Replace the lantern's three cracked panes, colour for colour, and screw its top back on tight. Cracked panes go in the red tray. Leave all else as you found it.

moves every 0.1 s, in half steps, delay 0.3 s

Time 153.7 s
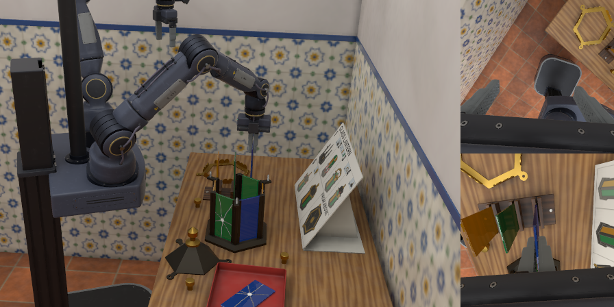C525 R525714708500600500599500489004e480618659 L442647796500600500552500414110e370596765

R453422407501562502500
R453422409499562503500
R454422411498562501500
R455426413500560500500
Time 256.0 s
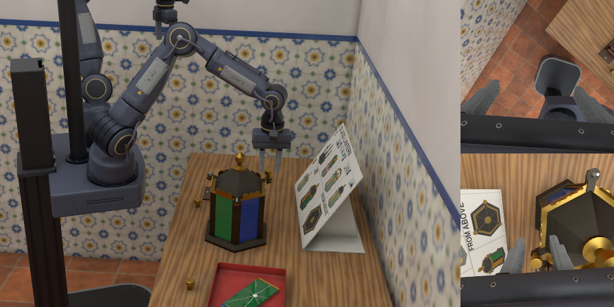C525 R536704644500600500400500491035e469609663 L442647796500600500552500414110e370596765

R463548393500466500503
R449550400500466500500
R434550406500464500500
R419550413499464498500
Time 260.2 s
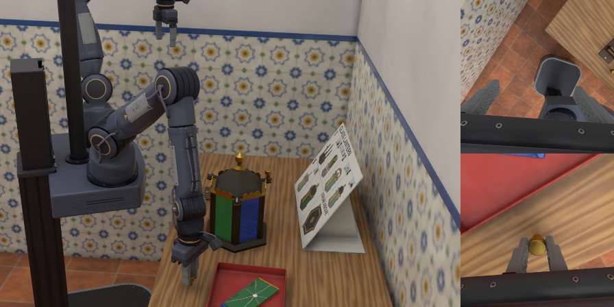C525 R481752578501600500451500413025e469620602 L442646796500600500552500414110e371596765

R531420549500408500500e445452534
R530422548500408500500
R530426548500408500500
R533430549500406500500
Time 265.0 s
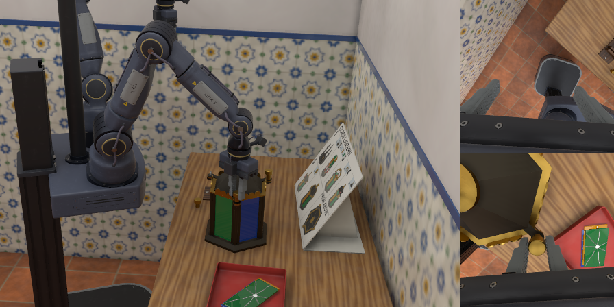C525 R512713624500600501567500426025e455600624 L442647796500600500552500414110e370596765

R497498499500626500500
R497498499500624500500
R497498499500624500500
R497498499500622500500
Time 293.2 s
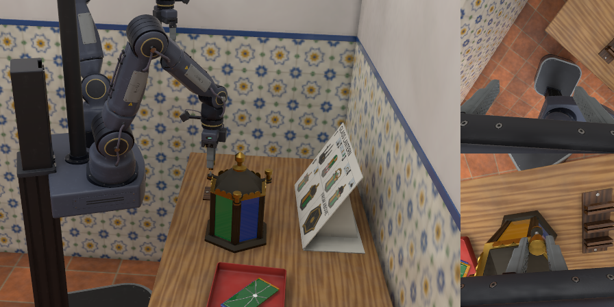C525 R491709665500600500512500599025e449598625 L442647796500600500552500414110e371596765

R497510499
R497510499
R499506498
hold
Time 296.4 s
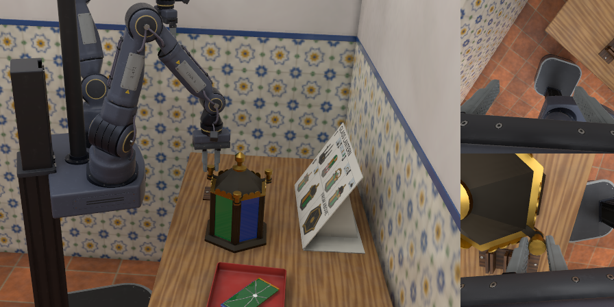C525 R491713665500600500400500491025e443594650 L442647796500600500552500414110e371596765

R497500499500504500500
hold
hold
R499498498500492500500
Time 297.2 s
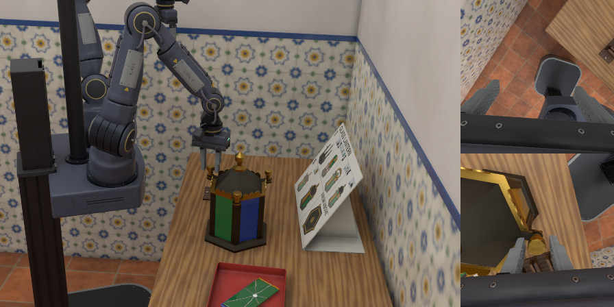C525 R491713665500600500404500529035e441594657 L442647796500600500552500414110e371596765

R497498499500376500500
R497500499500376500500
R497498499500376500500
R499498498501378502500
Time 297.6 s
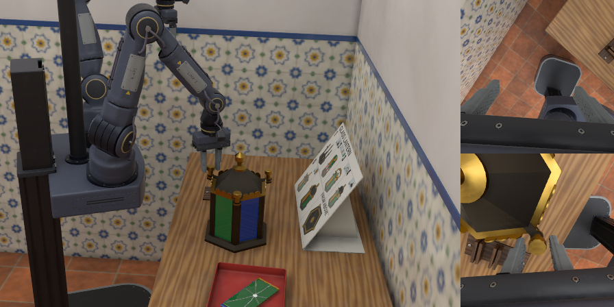C525 R491713665500600500415500447035e444594648 L442647796500600500552500414110e371596765

R499498498501376502500
R497500499500374500500
R497500499500376500500
R497500499500378500500
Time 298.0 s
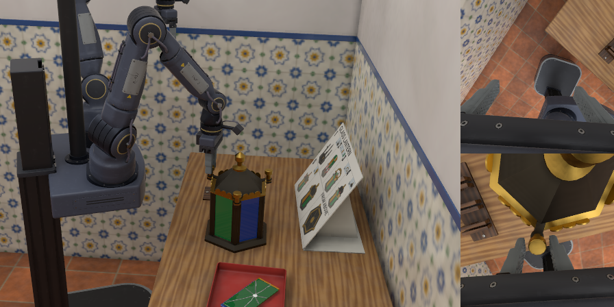C525 R491713665500600500488500401035e446595640 L442647796500600500552500414110e371596765

R499498498500376500500
R497498499500376500500
R497498499500378500500
R497500499500378500500
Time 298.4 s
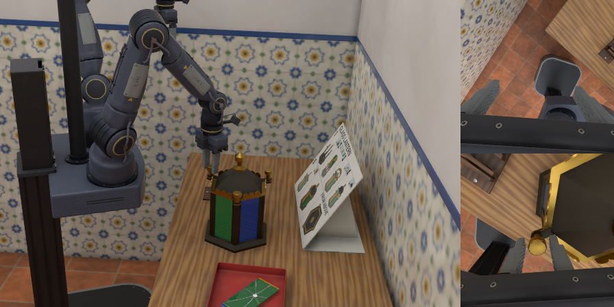C525 R491713665500600500571500430035e448596635 L442647796500600500552500414110e371596765

R498500496500378500500
R499500498500376500500
R497498499500376500500
R497498499500376500500e505502491
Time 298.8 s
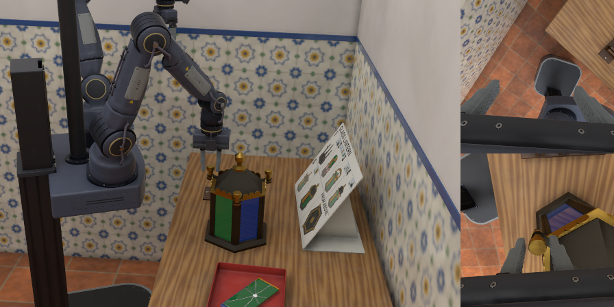C525 R491713665500600500599500511035e450597631 L442647796500600500552500414110e371596765

R499498498500378500500
R497500499500386500500
R499500498500426500500
R497498499500472500500
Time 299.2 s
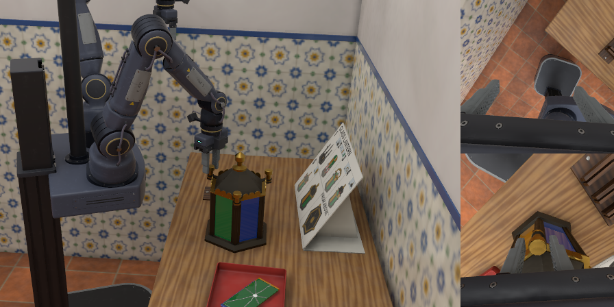C525 R491713665500600499553501585035e451598628 L442647796500600500552500414110e371596765

hold
hold
hold
hold
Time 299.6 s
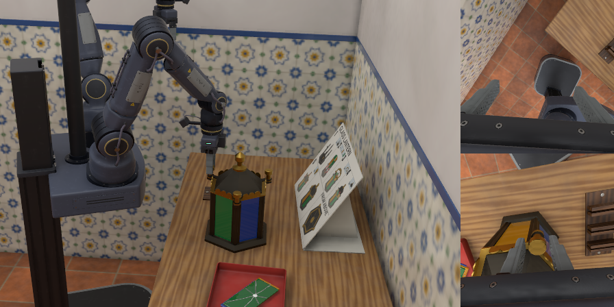C525 R491713665500600499512501599035e452599626 L442647796500600500552500414110e371596765

R499500498
R498500496
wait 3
R497498499500500500485
hold
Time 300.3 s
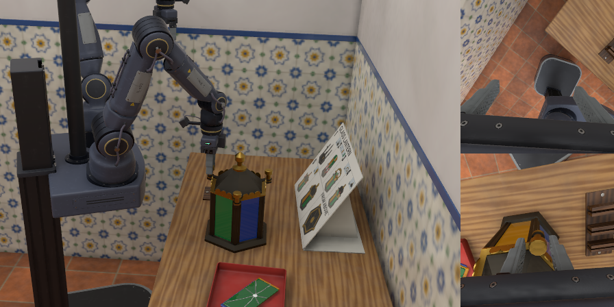C525 R491713664500600499512501599035e452599626 L442647796500600500552500414110e371596765

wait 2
R498500496500500500500
hold
R499500498500526500500
R499500498500574500500
R498500496500610500500
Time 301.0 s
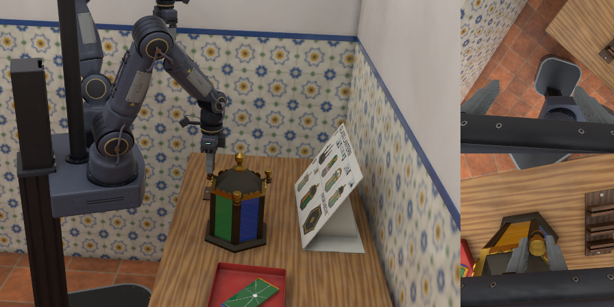C525 R491713665500600500512500599025e452598626 L442647796500600500552500414110e371596765

R498500496500622500500
R498500496500624500500
R498500496500622500500
R498500496500624500500
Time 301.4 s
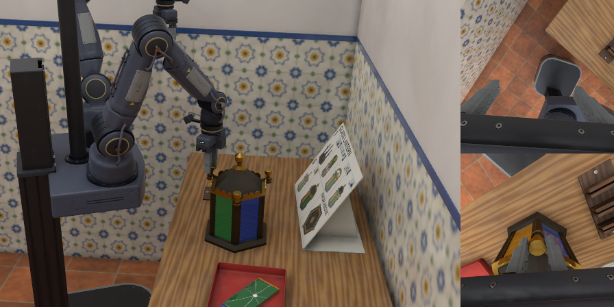C525 R491713665500600500554500584025e451598627 L442647796500600500552500414110e371596765

R498500496500624500500
R496500497500624500500
R496500497500626500500
R496500497498622501500e491494527
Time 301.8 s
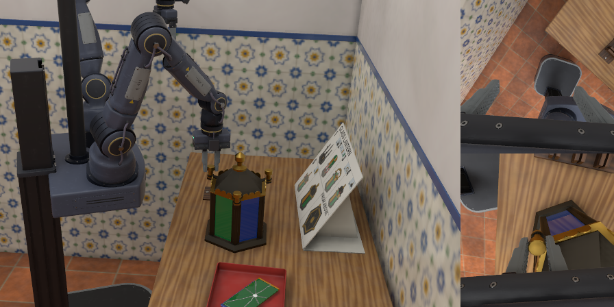C525 R491713665500600500599500510025e450597630 L442647796500600500552500414110e371596765

R496500497498626501500
R496500497500624500500
R496500497500624500500
R496500497500624500500
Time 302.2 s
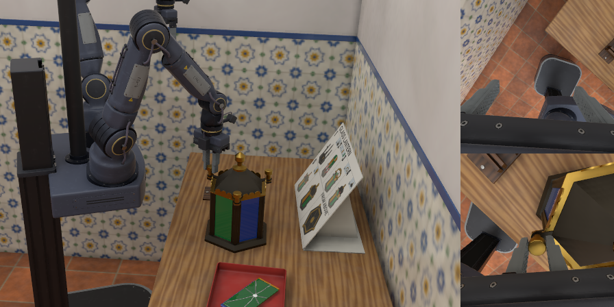C525 R491713665500600500570500428025e448596634 L442647796500600500552500414110e371596765

R496500497500624500500
R496500497500624500500
R496500497500624500500
R496500497500626500500e488496544
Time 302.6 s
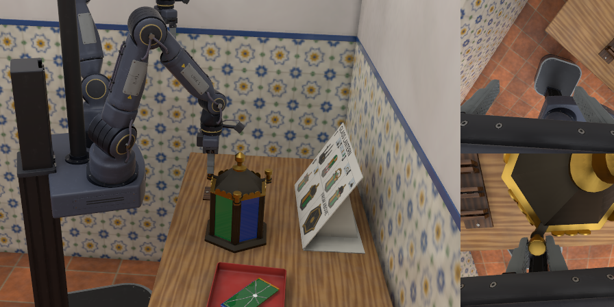C525 R491713665500600500487500401025e446595639 L442647796500600500552500414110e371596765

R497500499500622500500
R497500499500626500500
R497500499500624500500
R497500499500598500510
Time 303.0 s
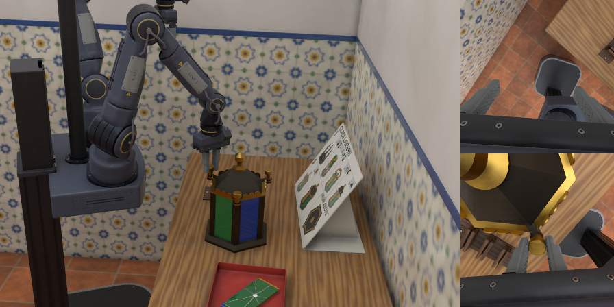C525 R491713665500600500415500448025e444594646 L442647796500600500552500414110e371596765

R497500499500548500500
hold
hold
hold
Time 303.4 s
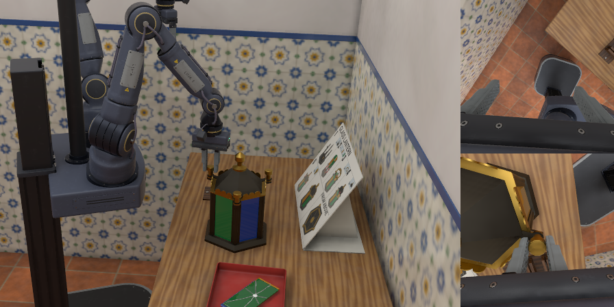C525 R491713665500600500404500528025e441594656 L442647796500600500552500414110e371596765

hold
R499498498500472500500
R499498498500424500500
R499498498500390500500
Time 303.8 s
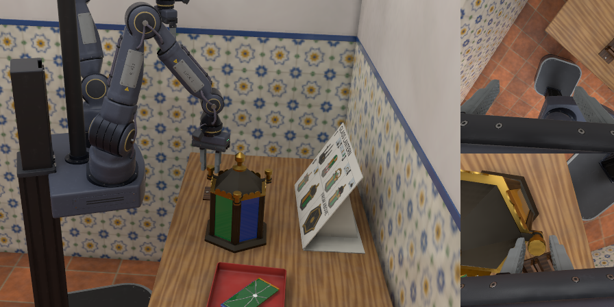C525 R491713665500600500406500534035e441594657 L442647796500600500552500414110e371596765

R498500496500378500500
R497500499500378500500
R497498499500378500500
R497498499500374500500
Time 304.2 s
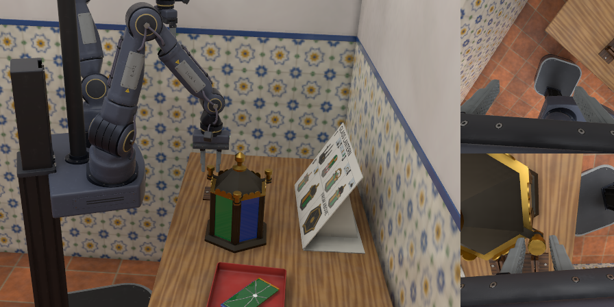C525 R491713665500600500401500488035e443594651 L442647796500600500552500414110e371596765

R499498498501376502500
R499498498501380502500
R499498498500378500500
R497500499500378500500
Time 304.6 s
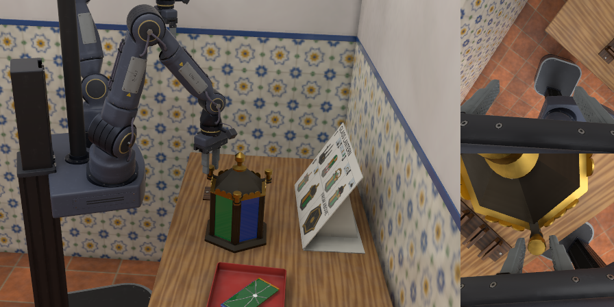C525 R491713665500600500448500415035e446594642 L442647796500600500552500414110e371596765

R497500499500376500500
R497500499500378500500
R497498499500376500500
R497498499500376500500
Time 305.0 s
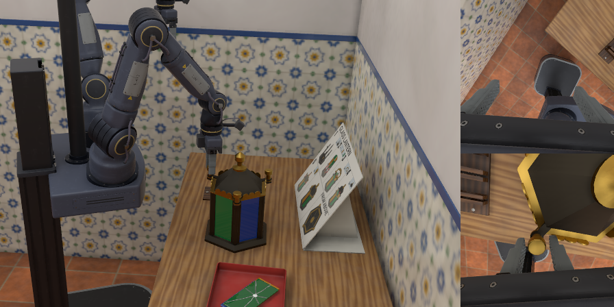C525 R491713665500600500533500406035e448595636 L442647796500600500552500414110e371596765

R499498498500374500500
R499500498500376500500
R499500498500378500500
R497498499500378500500
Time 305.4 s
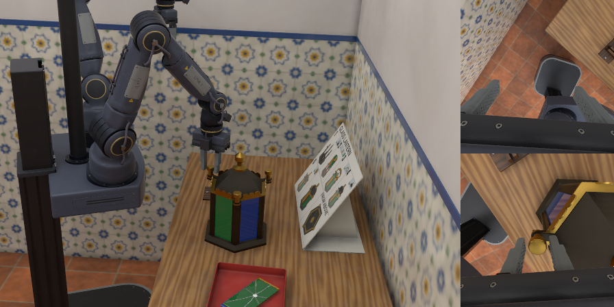C525 R491713665500600500594500467035e449597632 L442647796500600500552500414110e371596765

R497498499500376500500
R497500499500376500500
R497500499500374500500e505504491
R499498498500402500500
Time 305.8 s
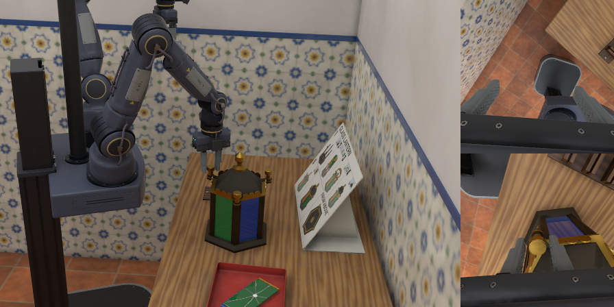C525 R491713665500600499585501553035e451598628 L442647796500600500552500414110e371596765

R499498498500450500500
hold
hold
R497498499502500499485
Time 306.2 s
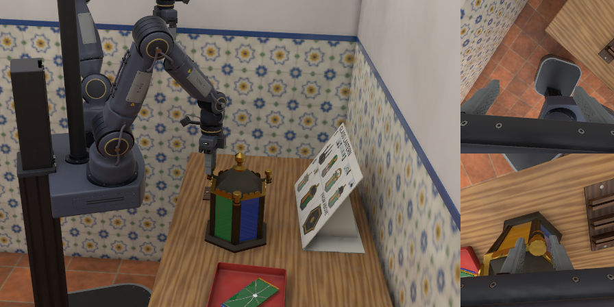C525 R491713665500600499517501598035e452599626 L442647796500600500552500414110e371596765

hold
hold
hold
hold
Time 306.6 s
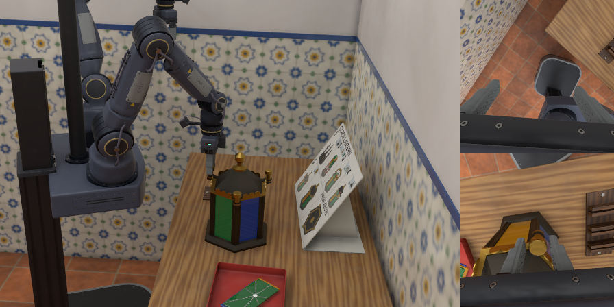C525 R491713664500600499512501599035e452599626 L442647796500600500552500414110e371596765

hold
R496500497498508501500
R497500499498550501500
R497500499500596500500
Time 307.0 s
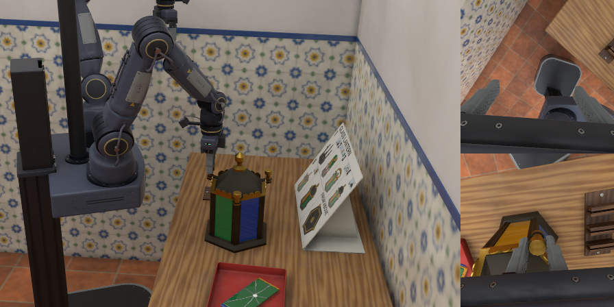C525 R491713665501600500511500599025e452599626 L442647796500600500552500414110e371596765

R496500497500620500500
R496500497500622500500
R496500497500622500500
R496500497500626500500
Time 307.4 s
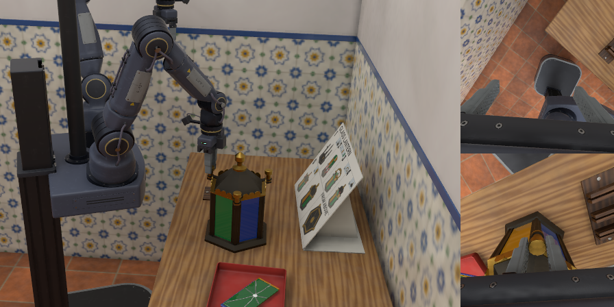C525 R491713665500600500545500589025e451598627 L442647796500600500552500414110e371596765

R496500497500626500500
R496500497500624500500
R496500497500622500500
R496500497500622500500e492494524
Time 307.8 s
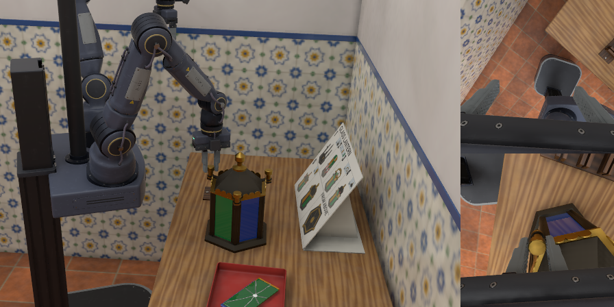C525 R491713665500600500598500521025e450597630 L442647796500600500552500414110e371596765

R496500497500622500500
R496500497500624500500
R496500497500624500500
R496500497500626500500
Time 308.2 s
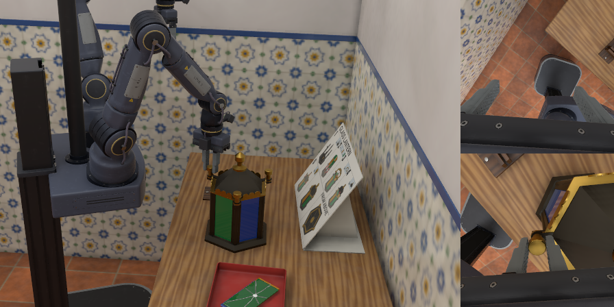C525 R491713665500600500577500437025e449596634 L442647796500600500552500414110e371596765

R496500497500626500500
R496500497500622500500
R496500497500624500500
R497500499500622500500
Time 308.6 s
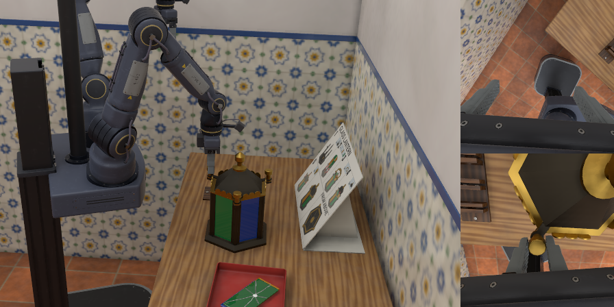C525 R491713665500600500498500400025e447595638 L442647796500600500552500414110e371596765

R497500499500622500500e487498546
R497500499500624500500
R497500499500624500500
R497500499500618500510
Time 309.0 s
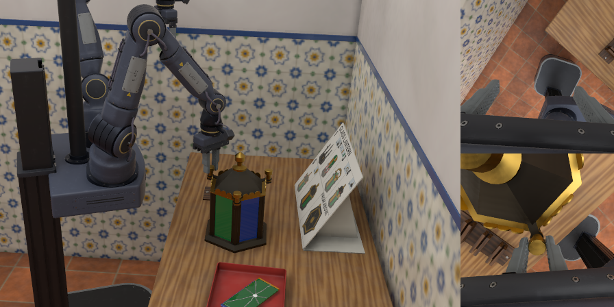C525 R491713665500600500421500439025e445594645 L442647796500600500552500414110e371596765

R497500499500574500500
R497500499500528500500
hold
hold
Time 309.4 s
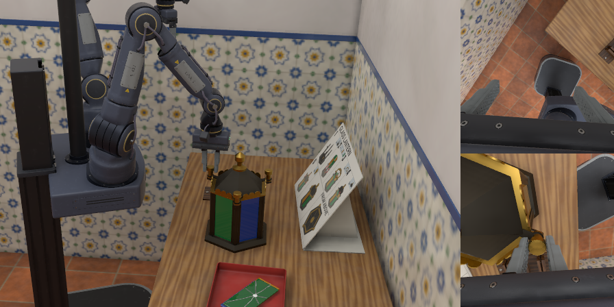C525 R491713665500600500402500522025e442594655 L442647796500600500552500414110e371596765

hold
R499498498500492500500
R498498496500450500500
R499500498500406500500
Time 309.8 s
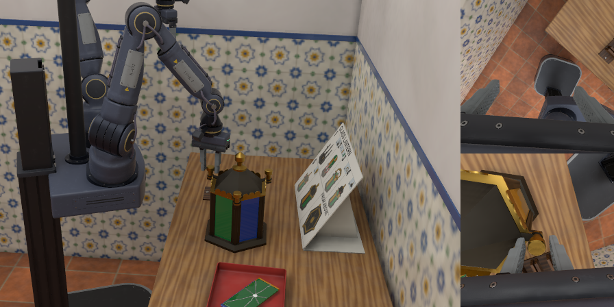C525 R490713665500600500406500534035e441594656 L442647796500600500552500414110e371596765

R499500498500382500500
R499498498500378500500
R497498499500376500500
R497498499502378499500
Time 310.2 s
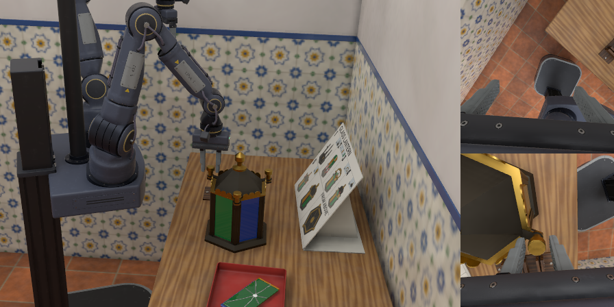C525 R491714665500600500400500500035e443594652 L442647796500600500552500414110e371596765

R497498499502378499500
R498500496500376500500
R499500498500378500500
R499498498500376500500
